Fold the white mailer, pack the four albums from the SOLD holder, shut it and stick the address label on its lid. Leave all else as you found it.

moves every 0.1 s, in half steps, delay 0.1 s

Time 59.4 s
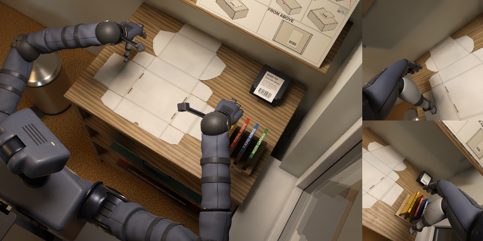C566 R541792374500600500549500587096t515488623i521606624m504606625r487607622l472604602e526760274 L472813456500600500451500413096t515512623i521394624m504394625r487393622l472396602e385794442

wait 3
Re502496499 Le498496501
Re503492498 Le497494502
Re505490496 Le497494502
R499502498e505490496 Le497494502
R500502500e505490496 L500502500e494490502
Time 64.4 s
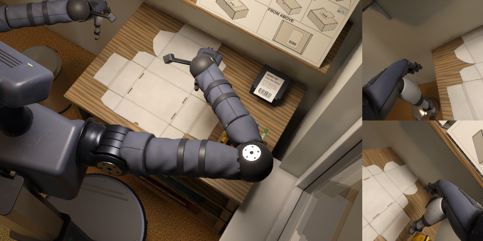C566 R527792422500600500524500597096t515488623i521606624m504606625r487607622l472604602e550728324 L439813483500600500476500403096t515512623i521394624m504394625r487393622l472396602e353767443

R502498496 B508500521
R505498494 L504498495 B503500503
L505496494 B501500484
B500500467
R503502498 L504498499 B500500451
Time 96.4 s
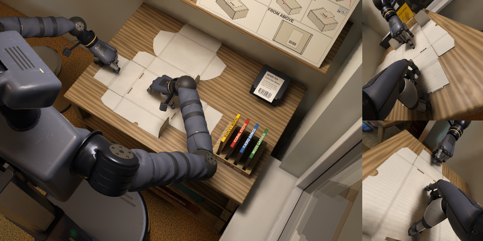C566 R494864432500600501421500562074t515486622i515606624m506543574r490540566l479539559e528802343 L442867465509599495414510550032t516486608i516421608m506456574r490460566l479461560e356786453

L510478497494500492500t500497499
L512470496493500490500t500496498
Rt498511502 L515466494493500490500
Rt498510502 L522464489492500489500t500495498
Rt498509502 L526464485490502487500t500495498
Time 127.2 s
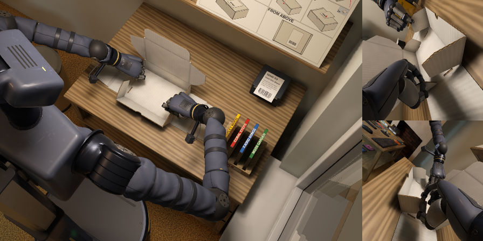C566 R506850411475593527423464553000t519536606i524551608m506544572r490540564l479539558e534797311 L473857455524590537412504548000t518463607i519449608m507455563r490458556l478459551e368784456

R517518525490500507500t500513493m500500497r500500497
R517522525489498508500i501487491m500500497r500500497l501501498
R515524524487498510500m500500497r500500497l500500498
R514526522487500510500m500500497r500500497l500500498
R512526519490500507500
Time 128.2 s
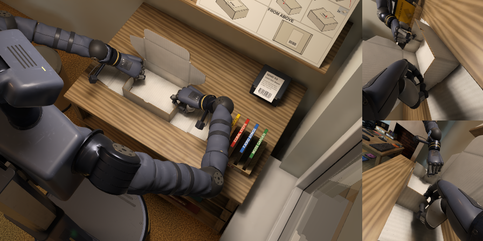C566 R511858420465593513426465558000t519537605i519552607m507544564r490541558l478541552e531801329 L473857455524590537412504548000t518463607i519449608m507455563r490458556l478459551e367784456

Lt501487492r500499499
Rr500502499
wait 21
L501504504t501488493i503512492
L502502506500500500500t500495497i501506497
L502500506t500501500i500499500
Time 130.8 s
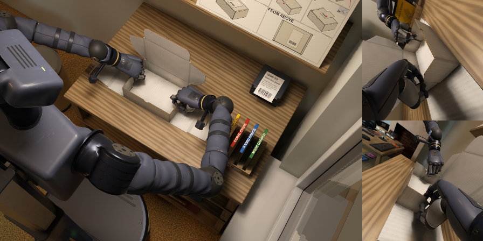C566 R511858420466593513426465558000t518537605i519552607m507545563r490543555l478541551e531801329 L473857455524590537412504548000t518463606i519449608m507455563r490457556l478459551e368784456

L501498504t500502500i500498500e504492505
Re503498498 L501494502t500503500i499497500
L503488500t500504500i499496500
Rt500512494i503486490 L503478500t500508501i499488500m500500502r500502502l500501502
R499510496498500501500 L500466500t499515500i498481500m500500506r500502506l501502505
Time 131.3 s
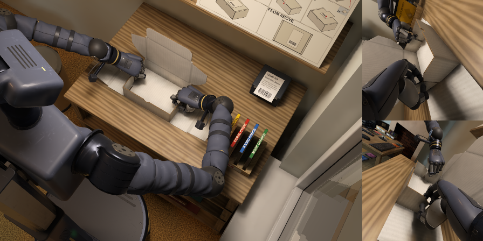C566 R511858420466593513426465558000t518537605i519551607m507545563r490543555l478541551e532801329 L473855455525590537412504548001t517467606i519446608m507455563r490457556l478459551e368782457

L493452498496500501500t498518503i498480500r500501505l500501504
L486446495490500503500t498510501i498487500m500500506r500500503
L479468498480502507500t499504499m500501505r500500502l500500502
L472496506472502509500m500501504r500500502
L470508513468502507500r500500502
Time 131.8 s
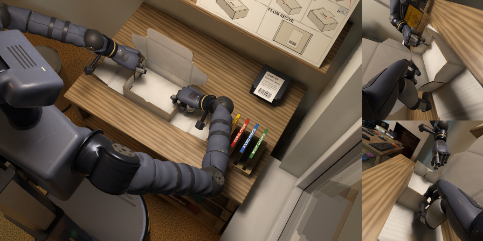C566 R511858420466593513426465558000t518537605i519551607m507545563r490543555l478541551e532801329 L470845454523593530412506548030t516484608i516423608m507456572r490459562l478460556e365774460

L470510513468502507500r500500502l501500502
L470510510466502508500m500500501r500500502
L470510510466502508500r500500502
L460514517471502505500l500500501
L451520527478500501500e470520487
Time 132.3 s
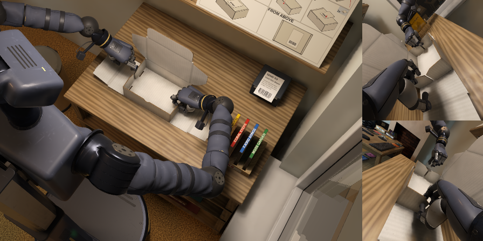C566 R511858420466593513426465558000t518537605i519551607m507545563r490543555l478541551e532801329 L461847456517599501413514546030t516484607i516422608m507456574r490459565l479460559e361773460

L437528540489500498500
L431534547495500496500
L433550543
L445560537
L468560521
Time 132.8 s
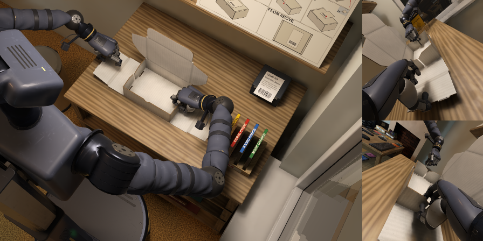C566 R511858420466593513426465558000t518537605i519551607m507545563r490543555l478541551e532801329 L445855465518598490413521545030t516484607i516422608m507456574r490459566l478460559e352780455

L494552505e517524492
L523530488e524514499
L539506475500500500500e524504505
L539474475
L530448483
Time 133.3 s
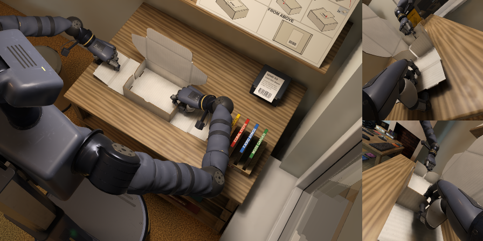C566 R511858420466593513426465558000t518537605i519551607m507545563r490543555l478541551e532801329 L444865465518598490413521545030t516484607i516422608m507456574r490459566l478461559e355785454

L528432484499500498500
L535426476496500495500
L545422471497500492500e504468515
L555424466498500494500
L564428459496500495500
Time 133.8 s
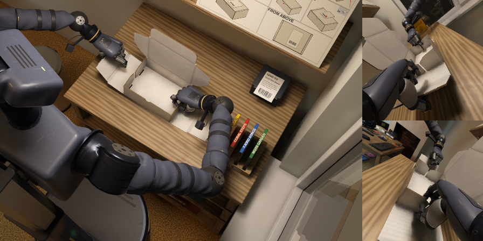C566 R511858420466593513426465558000t518537605i519551607m507545563r490543555l478541551e532801329 L453848460522597489414524544030t516485607i516422608m507456574r490459566l478460559e355777457

L571436454495500494500t500499500
L569454455495500494500
L566472458495500494500l501501500e546496508
L563490460496500495500e546500505
L549498468498500494500e538508501
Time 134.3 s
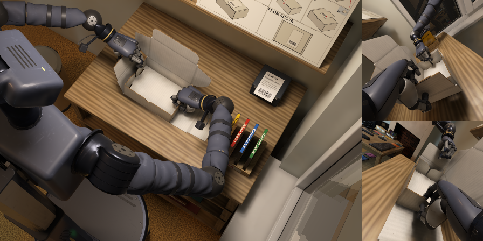C566 R511858420466593513426465558000t518537605i519551607m507545563r490543555l478541551e532800329 L471833449526595486415530544031t516485607i516422608m507456574r490459566l479460560e364773460

L500500500498500494500t500498499e492510496
L449500536e446508491
L421502555498498497500e426506488
L415502557t500498499e428500487
L418504554e434498485
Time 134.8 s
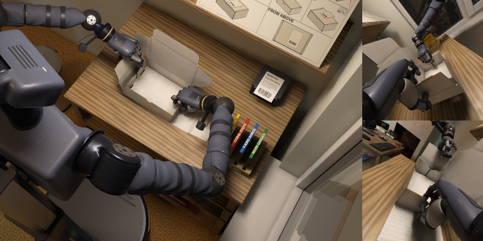C566 R512858420466593513426465558000t517537605i519551607m507545563r490543555l478541551e532800329 L467833451530594485416533544029t516484607i516422608m507456574r490459566l479461559e359774459

L420508553t500501500e444498485
L419514546500502503500e449494486
L416518541501504504500e451492485
L413522531503506508500e454490485
L414526525504506509500e459490486
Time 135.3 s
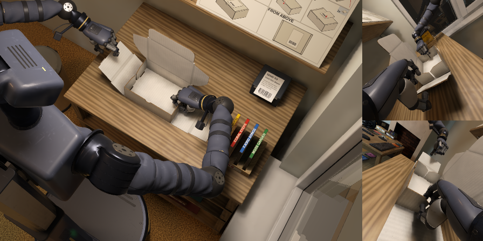C566 R511858420466593513426465558000t517537605i519551607m507545563r490543555l478541551e532800329 L445835463529594484417533544029t516484607i516422608m507456574r490459566l479461559e344773455

L427542523503506508500e473500488
L442560523502504503500e490514490
L454576525e504528492
L462578523e510528493
L478552514e510522497
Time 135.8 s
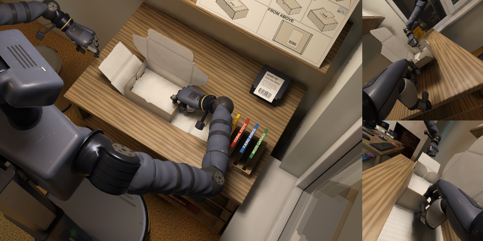C566 R511858420466593513426465558000t517537605i519551607m507545563r490543555l478541551e532800329 L426848470524596486417528548029t516484607i516422608m507456574r490459566l479461559e338775451

Le504508499
Rt501511495i503486489
hold
hold
L501500502
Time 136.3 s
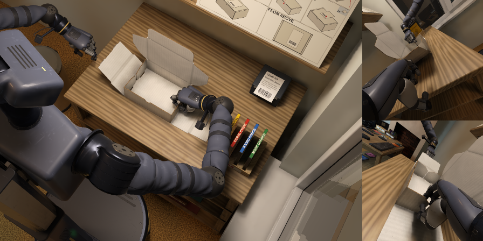C566 R511858420466593513426465558000t517537605i519551607m507545563r490543555l478541551e532801329 L423855471524596486417528549029t516484607i516422608m507456574r490459566l479461559e339778451

hold
L502500503
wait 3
Lt500501501i500499502
Lt501505508i500493510m499499511r500500503l500500501
Lt502513515i502483516m498488533r499499525l501502514
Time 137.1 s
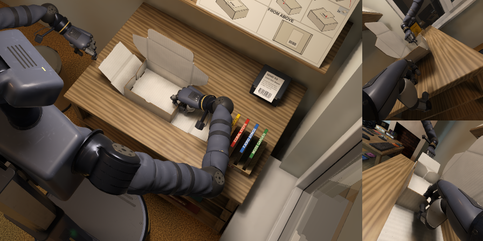C566 R511858420466593513426465558000t517537605i519551607m507545563r490543555l478541551e532801329 L423855472524596486417528548031t516485608i516421610m507456575r490460566l479461559e340778451

Lt498522514i504479513m498459546r497474551l499490538
Lt498521507i505485505m499446536r497447550l493459546
Lt499513502i503494501m500458515r498438526l491438527
Lt500505500i502496500m500475502r500460504l494448502
Lt500503499m500488499r501482497l499474493
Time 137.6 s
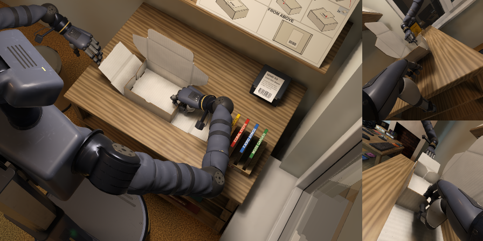C566 R511858420466593513426465558000t517537605i519551607m507545563r490543555l478541551e532801329 L423855472524596486417528548096t516510623i520396625m504402626r487403624l472412609e340778451

Ll501491495
hold
L511498492t499492501i500505500m500505500r500505500l500504502
L530492480498500497500t499490501l500505503
L543488470495502494500t500491501i500502500m500506500r500505500l500505503
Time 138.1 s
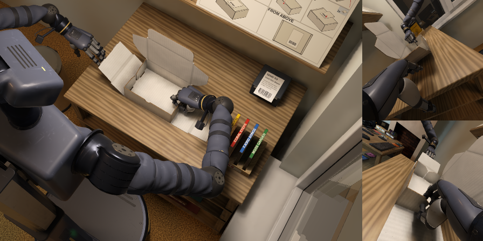C566 R511858420466593513426465558000t517537605i519551607m507545563r490543555l478541551e532801329 L425854470524596486417528548093t515508624i521401626m504397625r488396621l473402605e340778451

L546486468494502492500t500493500m500505500r500505500l500505502
L553476465494500489500t500493500i500496498m500505500r500505500
L564458459491500484500t500493500i500494498m500506500r500505500l500505502
L571450454488500481500t500493500i500491497m500505500r500505500l499505501e515506504
L569454453488500481500t500493500m500505500r500505500
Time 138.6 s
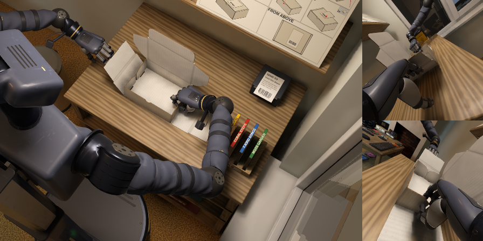C566 R511858420466593513426465558000t517537605i519551607m507545563r490543555l478541550e532801329 L440847461534592479421540547075t515495624i521404627m504406625r488404621l473411609e343780451

L568464454492500486500t500494500m500505500r500505500l500503500
L567476457494500492500t500495500m500505500r500505500l500503499
L563492460496500495500t500496500m500505500r500505500l500503500
L557504462t500496500m500505500r500505500l500504500e538512507
L550514467501500502500t500496500m500505500r500505500l500505500
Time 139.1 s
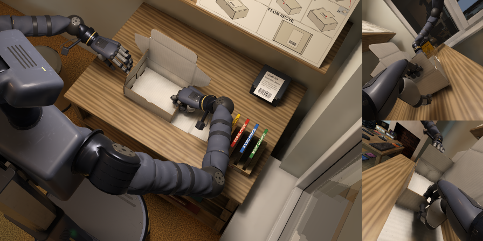C566 R511858420466593513426465558000t517537605i520551607m507545563r490543555l478541550e532800329 L458840449543587474425550544064t515487624i521401626m504414625r488413621l472417609e350784452

L544522472504500505500m500505500r500505500
L535532473507500510500t500497500m500505500r500505500l500504500
L529538475508500514500m500505500r500505500l500504500
L523538478510500517500t500498501m500504501r500505500l500505500
L517538480513500520500t500497501m500504501r500505500l500504500
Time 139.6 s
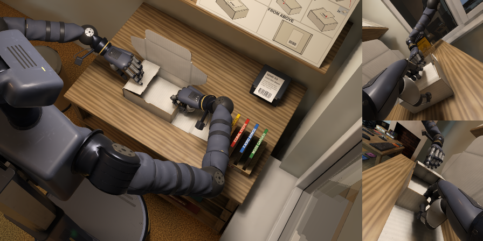C566 R511858420466593513426465558000t517537605i519551607m507545563r490543555l478541551e532801329 L467847442536591478422542546056t515482624i521400626m504423624r488421621l472425609e359785454

L511532484511500522500t500497500m500499501r500505500l500505500
L507528490508500524500t500496500r499505500l500505500e544466519
L502524493505500524500t501493499i501500500m500502500r499491500l500485500e546466518
L501522494502500523500m500505499r500489500
L500522493502502523500i500499500m500504499
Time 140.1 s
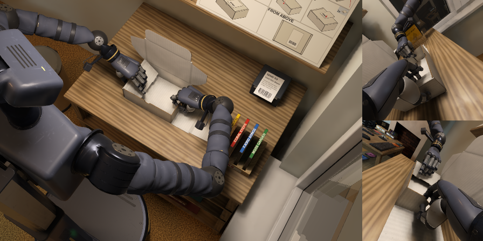C566 R511858420466593513426465558000t517537605i519551607m507545563r490543555l478541551e532800329 L468854439517597485416522549052t514480625i521402626m504423625r487421622l472421610e370779459

L500520493504502522500t501494499i500498500
L498518494506502518500t501493499i500499500r500501500
L495518494506502515500t501492498i500501500m500503500
L494516495507502512500t501492498i500501500
L494514499508500507500t501492499i500502501m500504500r500502500l500501500
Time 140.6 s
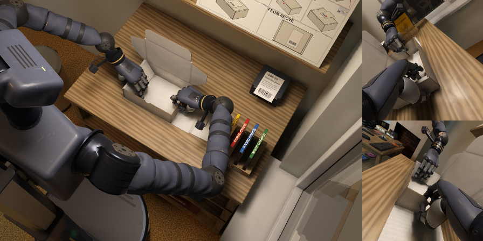C566 R511858420466593513426465558000t517537605i519551607m507545563r490543555l478541551e532800329 L467859438500599490414505551047t514476623i521402627m504425625r488417621l472414609e379773461

L496512501508500504500t501492499i500503501m500504500
L495510504507500502500t501492499m500504500
L495508504506500501500t501492498i500503500m500504499r500501500l500501500
L494506502504500499500t501493498i500503500m500505499r500502500
L494504502t500492498i500504500m500506499l500502500
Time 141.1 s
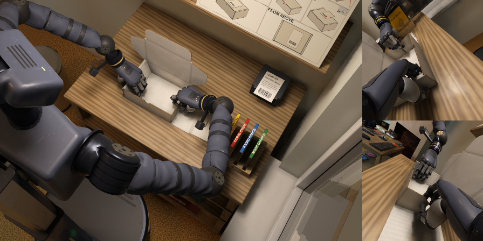C566 R511858420466593513426465558000t517537605i519551607m507545563r490543555l478541551e532800329 L465861439498600496414500551036t515469622i521407628m504428625r488419621l472415609e381770462

L494504505i500503500m500507499r500502500
Lt501492498i500503500m500508498r500502500
Lt501491498i500503500m500510498r500502500l500501500
L495506504501500502500t501490497i500503500m501511497
L494506505t501489497i500503500r500501500l500501500
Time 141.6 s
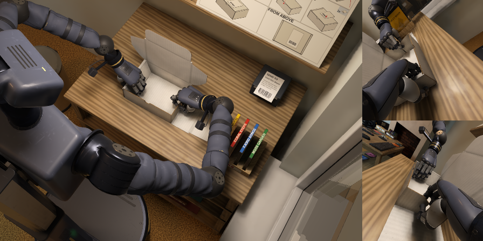C566 R511858420466593513426465558000t517537605i519551607m507545563r490543555l478541551e532800329 L465861439498600497414500551032t515467622i521412627m504427625r488422622l472418609e380770462

L494506505500500500500t501488497i500503500m501513497r500501500l500501500
L494506505496500495500t501488496i500503499m500514496r500502500
L495506504495500494500t501488496i500503500m500515496l500501500
L497504502494498495500t501486495i500504500m500515496r500503500l500502500
L497504502492498493500t501485495i500504500m500516496
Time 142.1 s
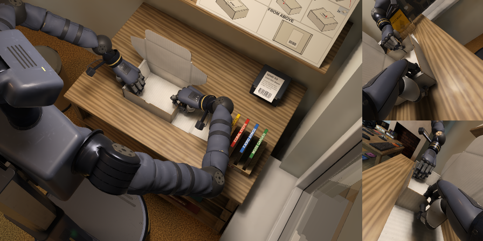C566 R511858420466593513426465558000t517537605i519551607m507545563r490543555l478541551e532800329 L464861439502600495415504552027t515465622i521417627m504427625r488424622l472419609e378772461

L497504502493498490500t501484494m501517495r500501500
L495504504493500488500t502481493i500506498m501520494r500504499l500502500
L498504504493500488500t503477492i500508498m501524493l500507500
L497504502492498489500t502477491i500507498m501526491r500505499
Rt502511496i503485488 L497502502492498489500t502475490
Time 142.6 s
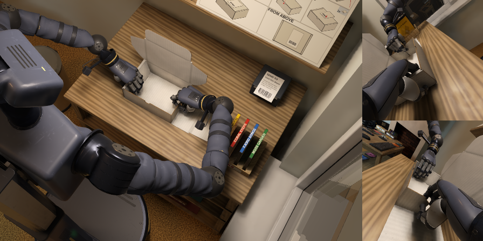C566 R511858420466593513426465558000t517537605i519551607m507545563r490543555l478541551e532800329 L464861440512599489415516551020t515463622i521426625m504428627r488427621l472425610e371778459

L498504501492498489500t503474489i500504499m500526490r500505499l501502500
L501502502494498489500t502475489i500504499m500525490l501502500
L503500500496498491500t502476490i500504499m500522491l500503500
L506500501t502476489i500503499m500519491r500502500
Lm500517492l500503500e501498502
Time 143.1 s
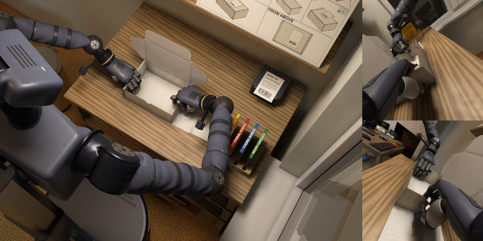C566 R511858420466593513426465558000t517537605i520551607m507545563r490543555l478541551e532800329 L463861440519597484417525549006t515457622i521433624m504439625r488433620l472428609e366784456

Ll501503500
L506500501499498498500m501518492r500502500l501504499
Lm500518491
L506500501494498505500
L508498504486498515500r500501500
